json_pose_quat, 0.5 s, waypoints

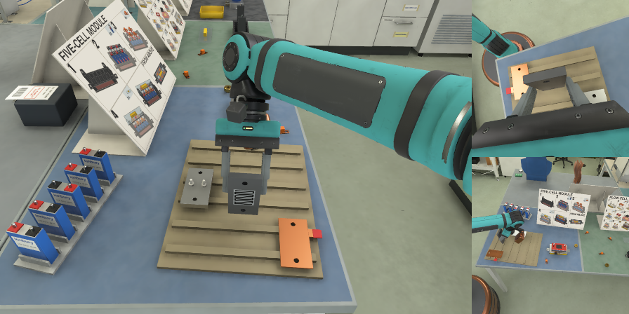R 343 -469 117, 11 53 -84, 98 -19 0, 57. Base. Camera 424 -61 541, -12 -75 -65, -99 14 2
{"arm": {"position": [0.343, -0.469, 0.117], "rotation": [0.179, -0.741, -0.609, -0.219], "gripper": 0.057}, "base": [0.000, 0.000, 0.000]}

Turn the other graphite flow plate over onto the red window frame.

{"arm": {"position": [0.315, -0.647, 0.178], "rotation": [-0.009, -0.768, -0.640, 0.015], "gripper": 0.045}}
